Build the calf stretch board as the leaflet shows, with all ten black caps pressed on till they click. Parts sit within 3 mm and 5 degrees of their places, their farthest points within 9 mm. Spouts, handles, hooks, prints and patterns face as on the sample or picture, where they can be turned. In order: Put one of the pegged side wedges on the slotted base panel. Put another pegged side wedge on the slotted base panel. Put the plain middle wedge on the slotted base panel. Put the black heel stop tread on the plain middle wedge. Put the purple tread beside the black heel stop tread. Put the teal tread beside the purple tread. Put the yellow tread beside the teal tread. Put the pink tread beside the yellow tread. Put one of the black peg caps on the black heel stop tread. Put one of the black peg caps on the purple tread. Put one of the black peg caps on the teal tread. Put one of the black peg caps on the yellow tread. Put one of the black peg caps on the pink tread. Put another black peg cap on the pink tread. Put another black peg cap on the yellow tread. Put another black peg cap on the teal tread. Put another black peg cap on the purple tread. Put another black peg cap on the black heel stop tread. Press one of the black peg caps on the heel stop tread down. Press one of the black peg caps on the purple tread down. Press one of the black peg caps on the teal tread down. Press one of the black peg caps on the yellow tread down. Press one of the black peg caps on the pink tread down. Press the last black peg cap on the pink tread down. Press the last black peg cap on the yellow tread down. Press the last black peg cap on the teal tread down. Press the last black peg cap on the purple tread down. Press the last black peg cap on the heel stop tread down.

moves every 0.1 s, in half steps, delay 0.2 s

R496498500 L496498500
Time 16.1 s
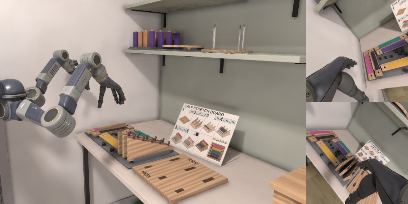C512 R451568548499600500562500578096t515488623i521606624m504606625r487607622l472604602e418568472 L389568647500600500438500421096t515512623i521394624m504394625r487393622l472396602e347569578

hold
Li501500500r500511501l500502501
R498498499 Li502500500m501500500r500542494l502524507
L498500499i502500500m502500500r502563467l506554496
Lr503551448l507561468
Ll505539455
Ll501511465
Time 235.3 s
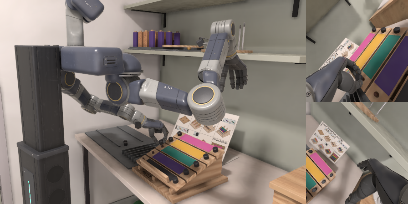C512 R576539498499600500566500575096t515488623i521606624m504606625r487607622l472604602e539539424 L513616554528594520407532480016t516468624i524438625m506437625r490457556l478458551e418580595

Lm500506498
Lt501487496i498507497
Li498507498
Lt501488497
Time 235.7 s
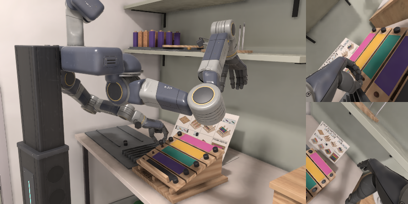C512 R576539498499600500566501575096t515488623i521606624m504606625r487607622l472604602e539539424 L513616554528594520407532480016t516469624i524439625m506437625r490457556l478458551e418580595

L497502501t501487496
L499510502
L501516503
L503518504
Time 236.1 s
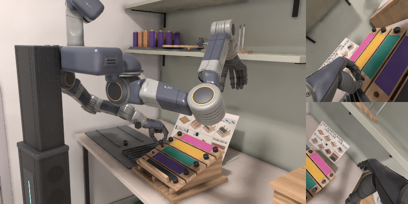C512 R576539498499600500566500575096t515488623i521606624m504606625r487607622l472604602e539539424 L513616554528594520407532480016t515469624i524438625m506437625r490457556l478458551e418580595

L503514504t501488497i499507498m500505498
L501510503
L499504502
hold
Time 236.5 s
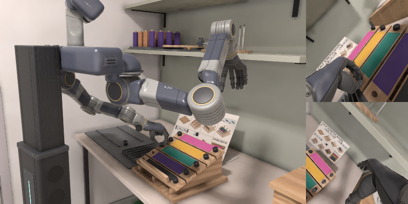C512 R576539498499600500566500575096t515488623i521606624m504606625r487607622l472604602e539539424 L514620555528594519407532480016t516469624i524438625m506437625r490457556l478458551e417582594

Lt501489497i499506498
hold
Lt500493498i499504498m500503499
L497500501t500497499i499502499m500501499
L497502501t500499500i500500501m500501500
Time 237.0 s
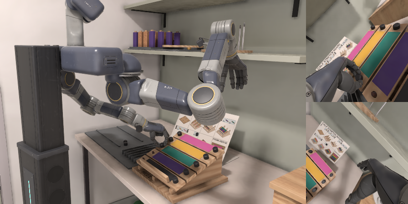C512 R576539498499600500566500575096t515488623i521606624m504606625r487607622l472604602e539539424 L515621555528594520407532480016t516469624i524438625m506437625r490457556l478458551e417582594

Lt500501500i500499500m500499500
L497500501t500502500i500498500m500497500
L497498501t500504500i500496500m500496500
Lt500506500i500493500m500493500r500501502l500501501
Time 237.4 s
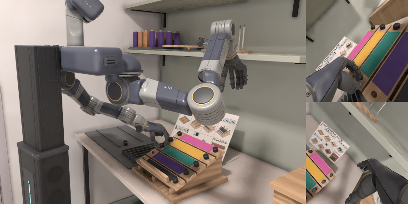C512 R576539498499600500566500575096t515488623i521606624m504606625r487607622l472604602e539539424 L515621555528594520407532480020t516471625i524437626m506436625r490457556l478458551e417582594

L496496498m500496500r500503503l500500503
L495492497r500502506l500501503
L490482497i500499500r500501504l501502506e503488506
L483466498r500500503
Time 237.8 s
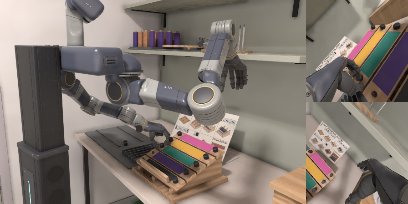C512 R576539498499600500566501575096t515488623i521606624m504606625r487607622l472604602e539539424 L514620555528594520407532480032t516476625i524430625m506430625r490459558l478459553e417582594

L467462519499492502500r500500502l500500503
L446474555495482506500r500500502l500500502e452488522
L430492585493476510500t499500500r500500502e426486525
L426506599492474511500r500500502e413488520
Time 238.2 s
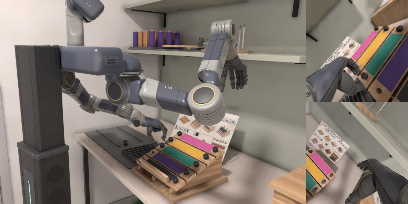C512 R576539498499600500566500575096t515488623i521606624m504606625r487607622l472604602e539539424 L509614558526594520408531476032t516477625i524430625m506430625r490460563l478460558e416580596

L428514602490472511500r500500502e410488512
L430520603491472509500e413486506
L431522602491472509500e416484501
L431522602489472508500e423484496
